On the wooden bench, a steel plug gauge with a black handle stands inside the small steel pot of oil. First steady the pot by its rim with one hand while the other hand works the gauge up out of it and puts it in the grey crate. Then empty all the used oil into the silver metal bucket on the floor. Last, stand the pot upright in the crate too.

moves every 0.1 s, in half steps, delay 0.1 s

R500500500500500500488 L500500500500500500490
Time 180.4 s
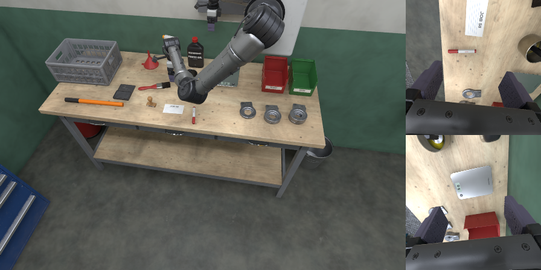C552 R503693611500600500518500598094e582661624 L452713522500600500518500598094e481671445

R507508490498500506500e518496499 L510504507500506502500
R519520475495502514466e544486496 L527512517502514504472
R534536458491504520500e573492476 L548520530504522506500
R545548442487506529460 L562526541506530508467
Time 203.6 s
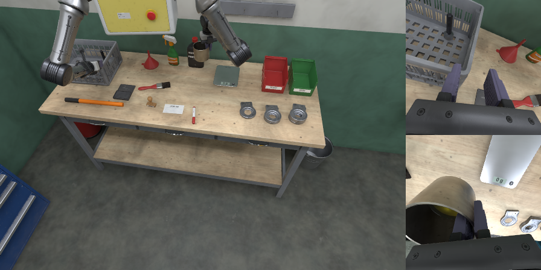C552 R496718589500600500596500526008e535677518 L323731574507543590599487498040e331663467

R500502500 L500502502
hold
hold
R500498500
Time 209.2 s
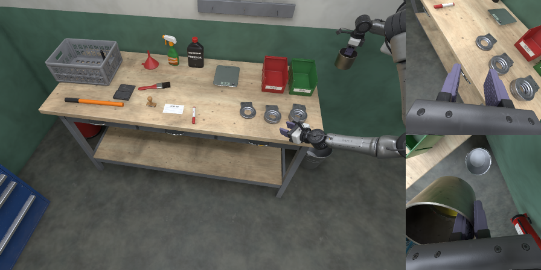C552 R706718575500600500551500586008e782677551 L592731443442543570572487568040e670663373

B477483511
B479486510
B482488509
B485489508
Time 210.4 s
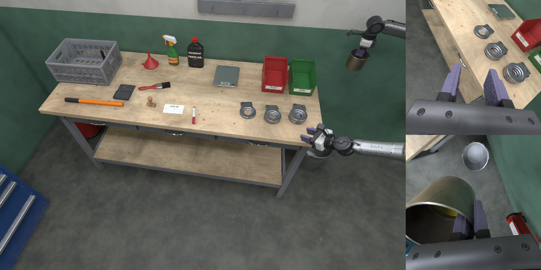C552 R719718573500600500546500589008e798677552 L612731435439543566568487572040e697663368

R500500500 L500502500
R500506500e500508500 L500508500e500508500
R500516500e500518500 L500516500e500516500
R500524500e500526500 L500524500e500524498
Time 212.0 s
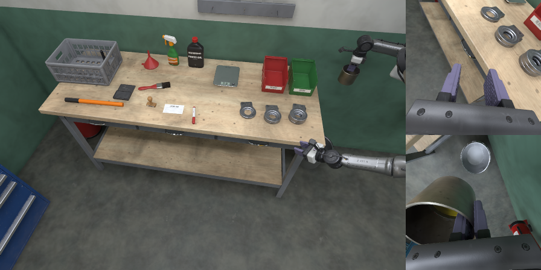C552 R719746573500600500546500589008e798703552 L612758435439543566569487572040e697690370

R500540500e500540500 L500542500e500540500
R500538500e500540502 L500540500e500540498
R500540500e500542502 L500542500e500542500
R498538500e500542500 L500540500e500540498
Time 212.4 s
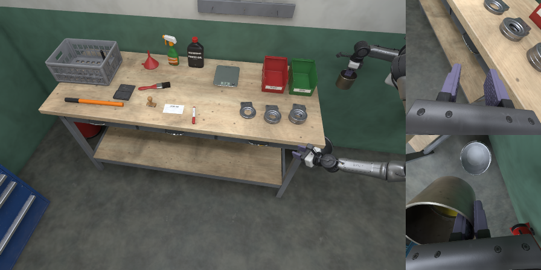C552 R719755572500600500546500589008e798712552 L612767435439543566568487572040e697699370

R498540500e498542500 L500542500e500540500
R500540500e500540500 L500540500e500540500
R500536500e500540500 L500538500e500538498
R500538500e500540500 L500540500e500540500
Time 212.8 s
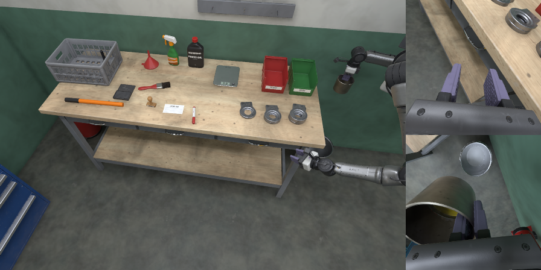C552 R719765572500600500546500589008e798721552 L612778435439543566569487572040e697709370

R500538500e500540502 L500538500e500540500
R500540502e500540500 L500542502e500542500
R500538500e500540500 L500540500e500540500
R500536500e500540500 L500538500e500538498
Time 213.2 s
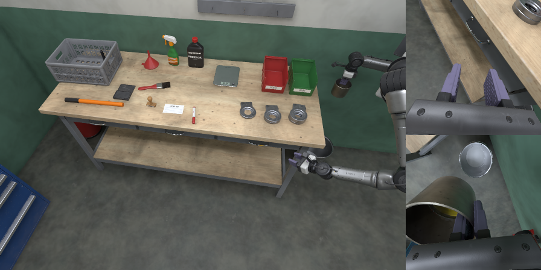C552 R719774573500600500546500589008e798730552 L612787435439543566568487572040e697717370

R500538500e500540500 L500540500e500540500
R500542500e500540500 L500542500e500542502
R500540500e500540500 L500540500e500540500
R500538500e500540502 L500540500e500540498
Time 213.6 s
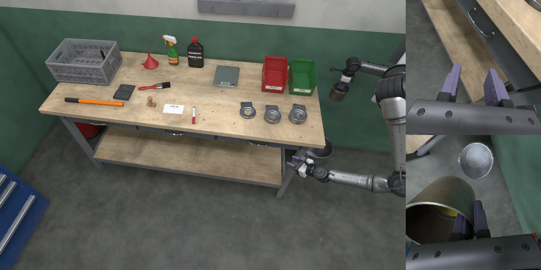C552 R719783573500600500546500589008e798739551 L612796435439543566569487572040e697726370

R500538500e500540502 L500540500e500540498
R500538500e500540500 L500540502e500540498
R500534500e500540502 L500536500e500536496
R500526500e500540504 L500528500e500534492
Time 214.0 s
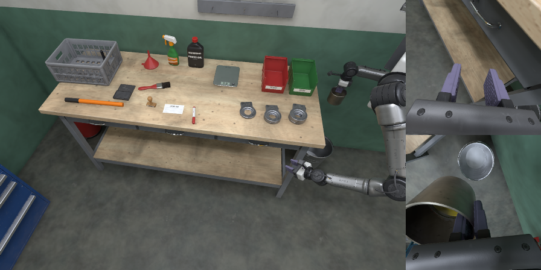C552 R719792573500600500546500589008e798748552 L612804435439543566568487572040e697735370

R500518500e500528502 L500520500e500524494
R500512500e500514500 L500512500e500514498
hold
hold
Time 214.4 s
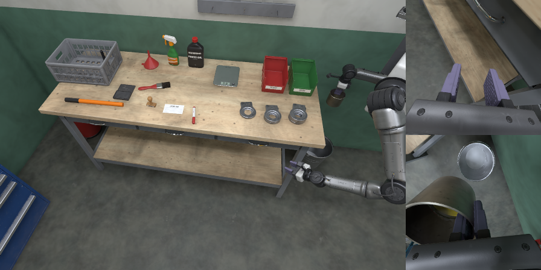C552 R719795573500600500546500589008e798754552 L612808434439543566569487572040e697741368

hold
R500502500 L500504502
R500508500e500508500 L500510502e498510500
R500516500e500518500 L500518500e498518500
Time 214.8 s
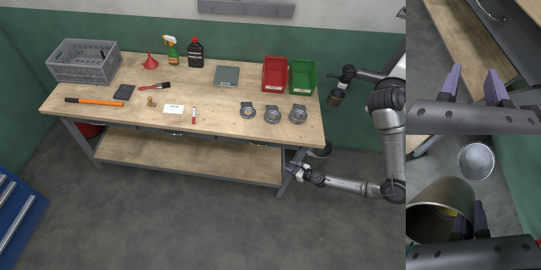C552 R719796573500600500546500589008e798754552 L612808435439543566569487572040e697741369

R500522500e500526500 L500524500e500524498
R500530500e500532500 L500530500e500532500
R500538500e500538500 L500538500e500538500
R500544500e500542500 L500546500e500544504
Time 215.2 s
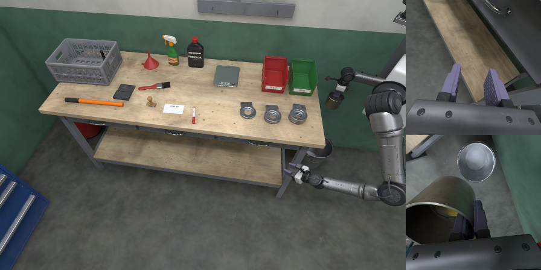C552 R719801573500600500546500589008e798759552 L612814435439543566569487572040e697746369

R500550500e500542498 L500552500e500548508
R500548500e500542498 L500548500e500546506
R500542500e500540500 L500544500e500542502
R498540500e500540500 L500542500e500542500
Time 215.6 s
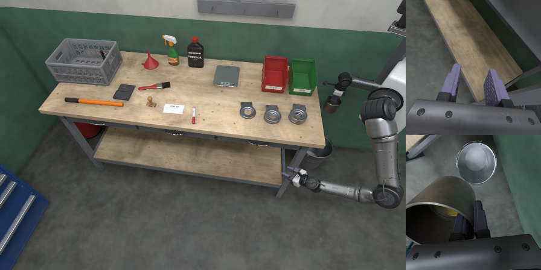C552 R719813573500600500546500589008e798769552 L612825435439543566569487572040e697756370

R500540500e500540500 L500542500e500542500
R500536500e500540502 L500538500e500538498
R500536500e500540502 L500538500e500540498
R500540500e500542500 L500542500e500542500
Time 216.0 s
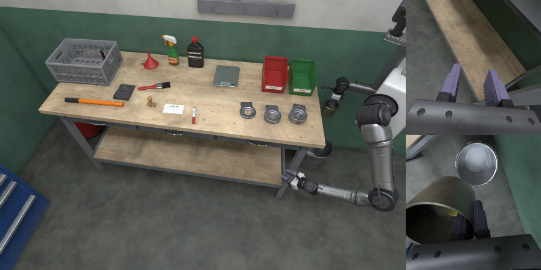C552 R719822572500600500546500589008e798778552 L612834435439543566569487572040e697765370

R500540502e500542500 L500542500e500542500
R500540502e500542500 L500542500e500542500
R500542500e500542500 L500544500e500542500
R500540500e500542500 L500542502e500542500
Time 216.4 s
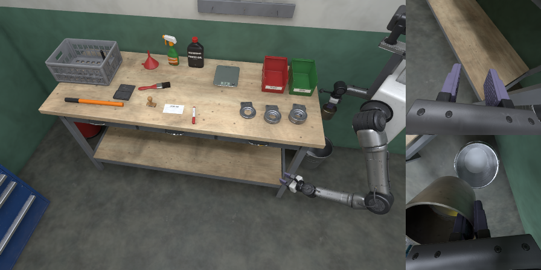C552 R719831573500600500546500589008e798787552 L612844434439543566569487572040e697774370

R500540500e500542500 L500542502e500542500
R498538500e500542500 L500540500e500540498
R500540500e500542500 L500542500e500540500
R500538500e500540500 L500540500e500540500
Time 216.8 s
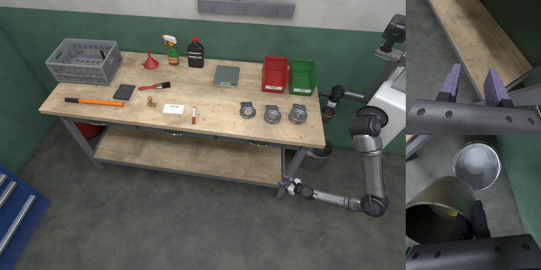C552 R719840573500600500546500589008e798796552 L612853435439543566568487572040e697784370

R500540500e500540500 L500540500e500540500
R500538500e500540502 L500538500e500538498
R500538500e500540502 L500540500e500540498
R500538500e500540500 L500540500e500540500
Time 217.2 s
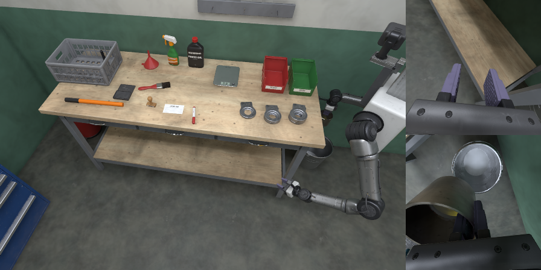C552 R719849573500600500546500589008e798805552 L612862435439543566568487572040e697793370

R500540500e500540500 L500540500e500540500
R500540500e500540500 L500542500e500542500
R500540500e500540500 L500542500e500542500
R500538500e500540500 L500540500e500540500
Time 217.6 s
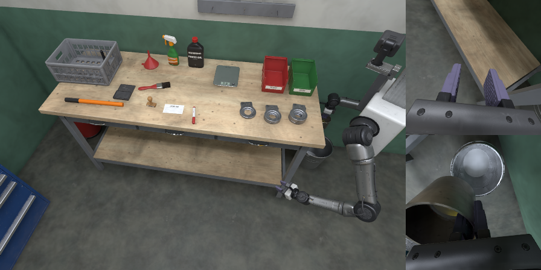C552 R719858573500600500546500589008e798814552 L612871434439543566568487572040e697802370

R500538500e500540500 L500538502e500540500
R500538500e500540500 L500540500e500540500
R500538500e500540502 L500540500e500540498
R500534500e500540502 L500534500e498538494
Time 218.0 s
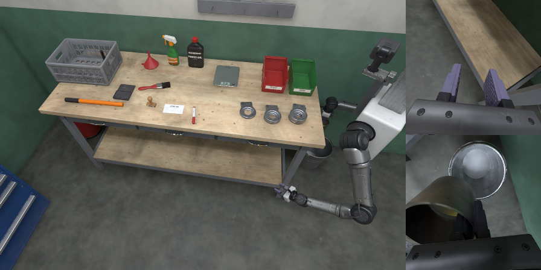C552 R719867573500600500546500589008e798823552 L612880434439543566568487572040e697811370

R498526500e500538504 L500526500e498532492
R498518500e498526502 L500520500e500522496
R500510500e500514500 L498512500e500514500
Le500504502
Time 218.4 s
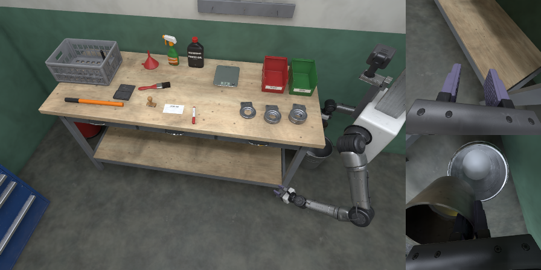C552 R719873572500600500546500589008e798831552 L612885434439543566569487572040e697817368

L500502502
hold
hold
hold
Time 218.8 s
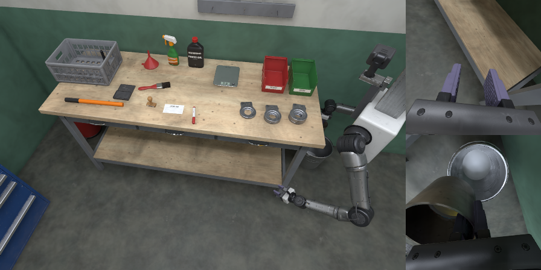C552 R719873573500600500546500589008e798831552 L612885435439543566569487572040e697818369

R505514520500494500500
R514530539502486502500
R525546557512482503500
R533558564522480505500
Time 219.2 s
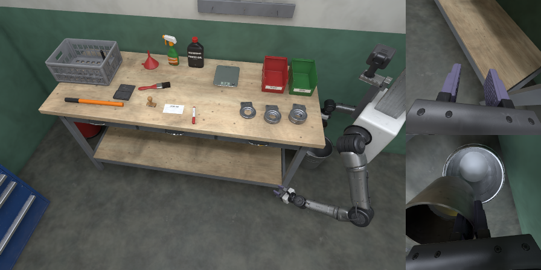C552 R721877578499600502540499592008e799830554 L612885435439543566569487572040e697818369

R535560556528484505500
R532552542532490506500
R528544533534492508500
R525536525534494508500
